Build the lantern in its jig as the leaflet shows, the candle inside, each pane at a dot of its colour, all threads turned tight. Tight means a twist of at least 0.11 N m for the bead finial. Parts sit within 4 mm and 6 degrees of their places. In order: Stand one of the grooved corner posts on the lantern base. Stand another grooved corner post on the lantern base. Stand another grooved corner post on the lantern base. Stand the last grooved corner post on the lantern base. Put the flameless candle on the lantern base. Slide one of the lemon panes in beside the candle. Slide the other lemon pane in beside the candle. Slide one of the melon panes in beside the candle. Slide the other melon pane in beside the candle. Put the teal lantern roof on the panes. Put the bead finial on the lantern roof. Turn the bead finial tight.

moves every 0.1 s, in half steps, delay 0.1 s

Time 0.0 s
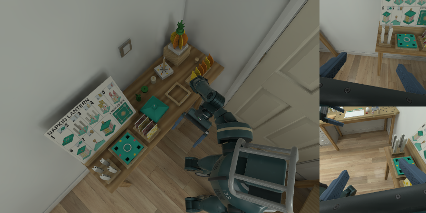C567 R521721303440554441425489566110e552747385 L481733205430556545565523573110e543760138

hold
R500496500 L500496500
R500486500e500486500 L500486500e500486500
R500470500e500470500 L500470500e502470500
R500456500e500456500 L500456500e502456500
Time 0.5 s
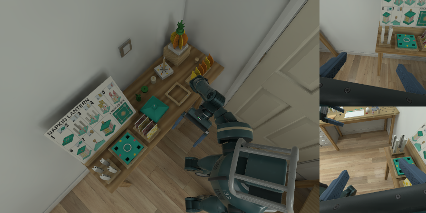C567 R521719303440554441425489566110e552746385 L481731205430556545565523573110e543759138

R500448500e498448500 L500446500e498448502
R500444500e494444498 L500442500e494446502
R500448500e496448498 L500448500e496452502
R500452500e498452500 L500454500e498454500
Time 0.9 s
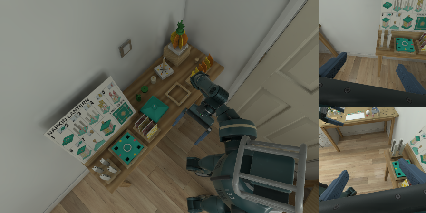C567 R521707303440554441425489566110e551736385 L481720205430556545565523573110e542749138

R500460500e500458500 L500460500e500460500
R500460500e500460500 L500460500e500460500
R500458500e500458500 L500458500e500458500
R500460500e502460500 L500462500e502460500
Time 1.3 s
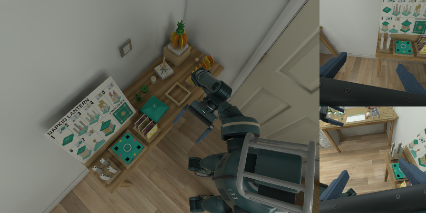C567 R521699303440554441425489566110e551727385 L481711205430556545565523573110e542740138

R500458500e502458500 L500460500e502458500
R500460500e504458502 L500460500e504458498
R500468500e506466502 L500466500e506462498
R500480500e506478502 L500480500e506474498
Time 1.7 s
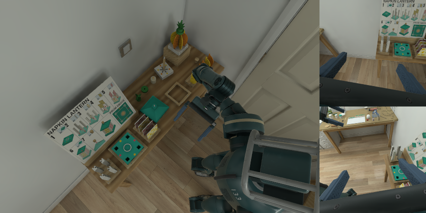C567 R521690303440554441425489566110e551718385 L481702205430556545565523573110e542731138

L500492500
hold
hold
hold
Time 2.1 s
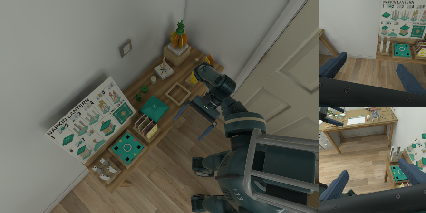C567 R521689303440554441425489566110e552715385 L481701205430556545565523573110e543728137

hold
B502499497
B508497486
B516494471
B525491454
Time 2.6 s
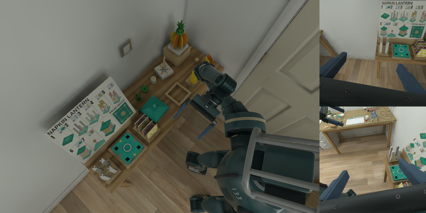C567 R521688306439554442427489567110e552715387 L478701208431555546566523571110e540728139

B532487441
B537485432
B540484428
B540484428
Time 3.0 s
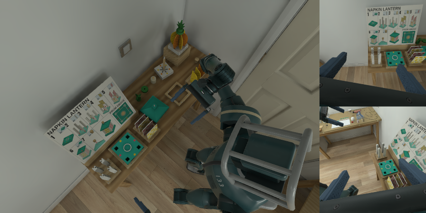C567 R517688325430554454440489579110e561715398 L457701236440556558578523559110e510728155

B537484432
B532486440
B525490453
B517494468
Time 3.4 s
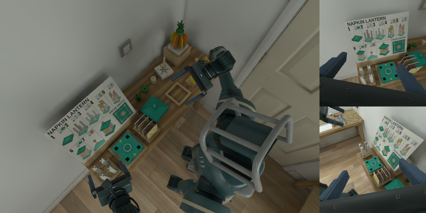C567 R516689347422554468456489589110e574715410 L441701271452556568587523543110e477728182

B508497485
hold
hold
hold
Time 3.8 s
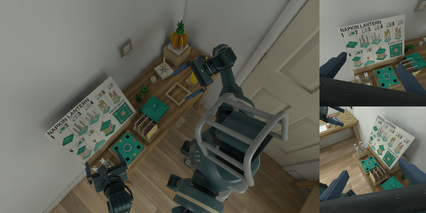C567 R517689351421554471459489591110e579715413 L439701278455556570589523539110e468728191

hold
hold
hold
hold
L498518500498508498460
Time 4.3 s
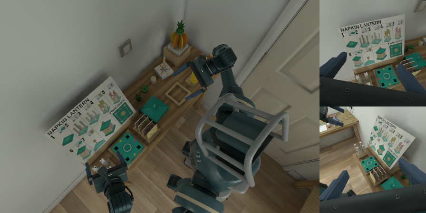C567 R517689351421554471459489591110e579715413 L439701278455556570589523539110e468728191

L496536502496518498460
L492556502492528496460
L490568502490534494460
L490576502490538492460
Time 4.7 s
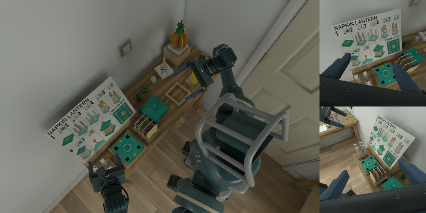C567 R517688351421554471459489591110e579715413 L438707278464558573593522528089e470731189

L490578502492538494464
L490578500490538494500
L490578498490538494500
L490576498490538494500
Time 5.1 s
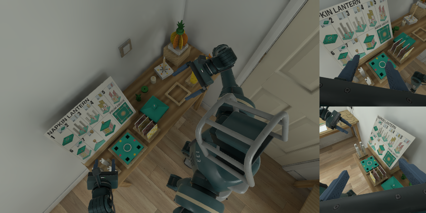C567 R517688351421554471459489591110e579715413 L436724278488565575598518501053e473738188

L490578498490538494500
L488578497488538493500
L488576497490538494500
L488576497490538494500
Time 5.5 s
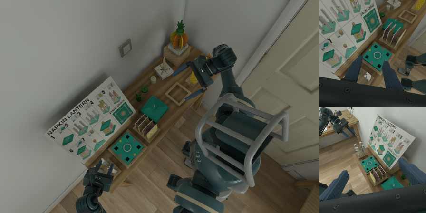C567 R517688351421554471459489591110e579715413 L434740278512570571595512472044e472742193

L488578495490538494500
L488576495490538494500
L490572496490536496500
L492558498492530496500e480492531
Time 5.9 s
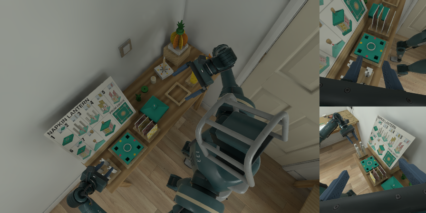C567 R517688351421554471459489591110e579715413 L432756277534573560584505446044e469744201

L494542498494522498500e483484517
L494522498e490488507
L498508498498502500500
hold
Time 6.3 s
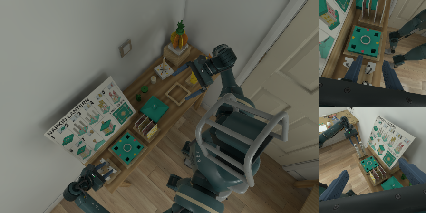C567 R517689351421554471459489591110e578715413 L430765276545574550574500433044e466743206

hold
L502518502500500500500
L506538502500502500500
L508552504
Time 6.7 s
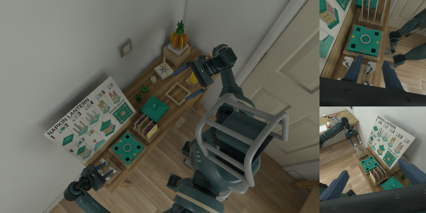C567 R517688351421554471459489591110e578715413 L431768276545574550574500433044e466743206

L506550504
L504544504
L504538504
L502524502
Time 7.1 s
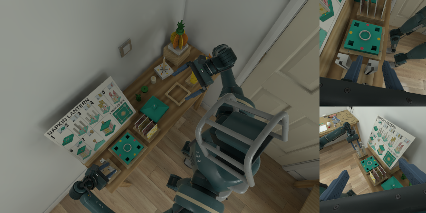C567 R517688351421554471459489591110e578715413 L432777277545574549574500432044e468747206

L502510500
hold
L500498500500500500460
L500498500500500500460
